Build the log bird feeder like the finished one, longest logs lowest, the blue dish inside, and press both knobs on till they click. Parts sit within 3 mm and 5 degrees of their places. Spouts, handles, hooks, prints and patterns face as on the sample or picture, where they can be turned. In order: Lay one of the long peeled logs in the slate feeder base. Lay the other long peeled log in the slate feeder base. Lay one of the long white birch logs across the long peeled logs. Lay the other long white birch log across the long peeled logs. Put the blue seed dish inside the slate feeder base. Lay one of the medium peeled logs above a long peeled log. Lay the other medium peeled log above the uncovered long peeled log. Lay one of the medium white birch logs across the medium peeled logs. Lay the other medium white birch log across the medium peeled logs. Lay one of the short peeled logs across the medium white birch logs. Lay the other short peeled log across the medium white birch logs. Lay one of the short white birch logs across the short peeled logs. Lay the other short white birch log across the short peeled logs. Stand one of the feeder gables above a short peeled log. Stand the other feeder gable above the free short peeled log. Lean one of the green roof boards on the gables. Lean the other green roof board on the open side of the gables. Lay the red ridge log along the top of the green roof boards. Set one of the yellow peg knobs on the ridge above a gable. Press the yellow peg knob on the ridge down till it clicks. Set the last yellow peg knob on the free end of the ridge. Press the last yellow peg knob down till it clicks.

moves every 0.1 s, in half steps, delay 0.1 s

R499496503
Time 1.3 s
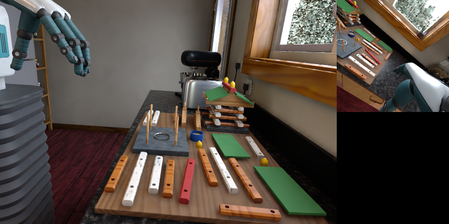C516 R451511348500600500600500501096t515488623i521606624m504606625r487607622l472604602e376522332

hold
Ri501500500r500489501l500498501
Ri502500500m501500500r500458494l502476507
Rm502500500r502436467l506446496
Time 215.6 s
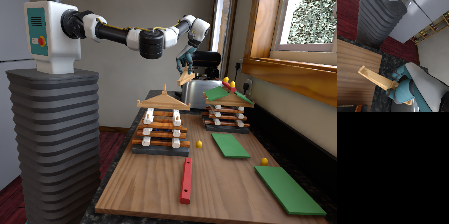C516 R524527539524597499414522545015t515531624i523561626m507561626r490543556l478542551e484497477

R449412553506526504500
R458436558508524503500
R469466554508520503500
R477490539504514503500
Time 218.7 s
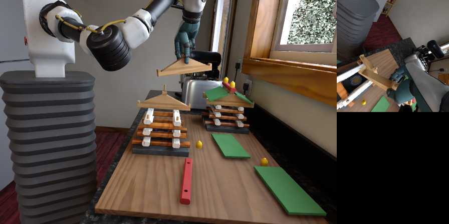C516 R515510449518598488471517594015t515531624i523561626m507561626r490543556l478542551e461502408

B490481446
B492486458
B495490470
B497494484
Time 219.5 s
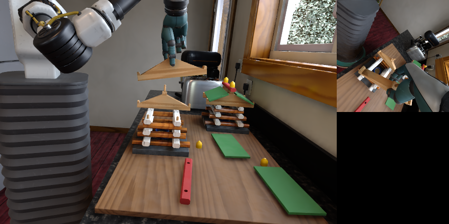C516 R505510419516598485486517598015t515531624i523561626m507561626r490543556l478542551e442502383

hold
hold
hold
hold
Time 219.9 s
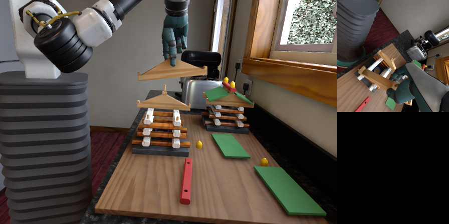C516 R505510418515598485486517598015t515531624i523561626m507561626r490543556l478542551e442502383

hold
R497510508498502501500
R496524513497504504500
R492546520494508505500
R489562526493512508500
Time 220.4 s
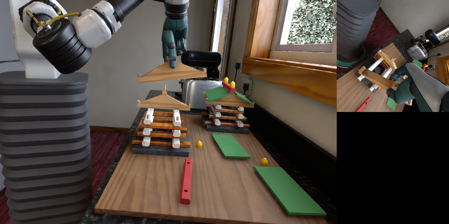C516 R505513419514598484487518598015t515531624i523561626m507561626r490543556l478542551e441503383

R487582531489514510500
R487592536488516511500
R489590535489514510500
R490574530491512509500
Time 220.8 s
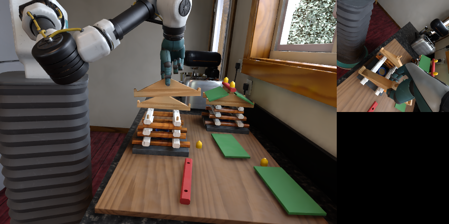C516 R502528424506597477495524597015t515531624i523561626m507561626r490543556l478542551e439511385

R493552517
R495536512496504502500
R497516504
hold
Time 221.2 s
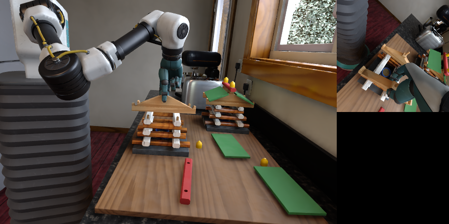C516 R501541428500596472499528596015t515531624i523561626m507561626r490543556l478542551e438521390

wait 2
Rl501499502
hold
Rl501499502
Rl501499502
Rl501498501
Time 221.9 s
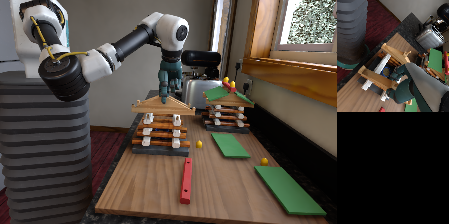C516 R501542428501596472500528596015t515531624i523561626m507561626r490544556l479540553e438521390

Rl501498501
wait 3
R498498501513500503500
R499500498525500505500
R498500496521500503500
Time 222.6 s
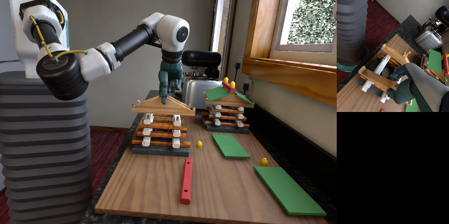C516 R501542428499597477499523597015t515531624i523561626m507561626r490544556l479538553e437520389

R497502499
R497504504
R498508505
R500510504
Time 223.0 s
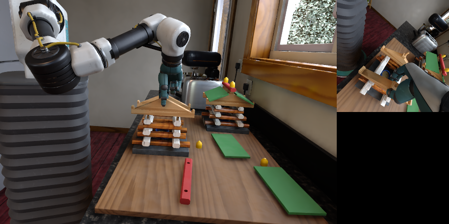C516 R500543428499599484499516599015t515531624i523561626m507561626r490544556l479538553e435515384

R499510503
hold
R498500501
hold
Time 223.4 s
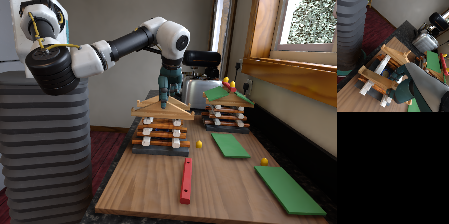C516 R501545428499599484499516599015t515531624i523561626m507561626r490544556l479538553e434516384

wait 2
R499504503
R499510503
R499508503
hold
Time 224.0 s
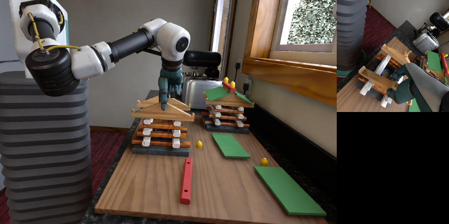C516 R501547428499599484499516599015t515531624i523561626m507561626r490544556l479538553e434517385

hold
R498500501t501511497i499494498m500494497
Rt500501500i500499500m500499500
Rt500498500i500502500m500502500
Rt500496500i500504500m500504500
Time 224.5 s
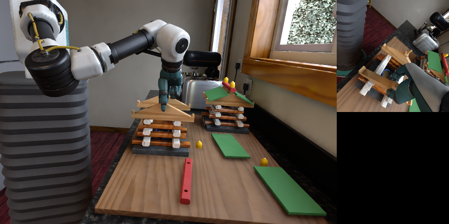C516 R501547428499599484499516599016t515530624i523561626m507561625r490544556l479538553e434517385

Rt500491500i500512500m500512500r500499502l500500501
R499496503t500478499i500523499m499523499r500498506l500500503
Rt500470499i500531499m499528500r500499504
Rt500469499i500529500m499532500r500497504
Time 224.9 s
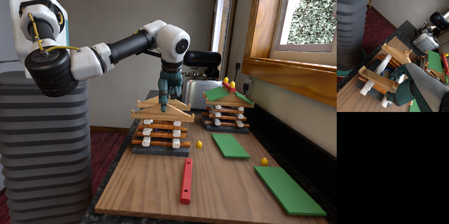C516 R500548428499599484499516599039t515520625i524573626m507573626r490542558l479538554e434517385

Rm500522500r500498504l501500502
Rr500499504
Ri500503499r500501503
Rr500500502l500500501
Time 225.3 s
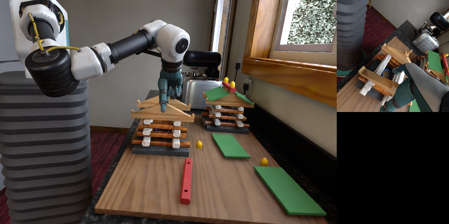C516 R500547428499599484499516599096t515489623i524602626m506604626r490540564l479538557e434517385

hold
Rl500501501
hold
Rl500501501
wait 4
R499488503
R499472503
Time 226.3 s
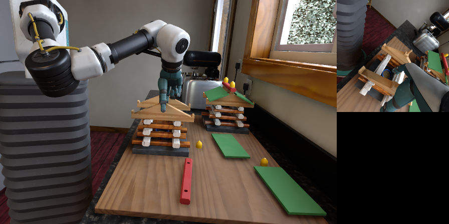C516 R500547428499599484499516599096t515489623i524603625m506605625r490540566l479539559e434517385

R499452503
R498436501
R506432504500506500500
R522440507502516499500
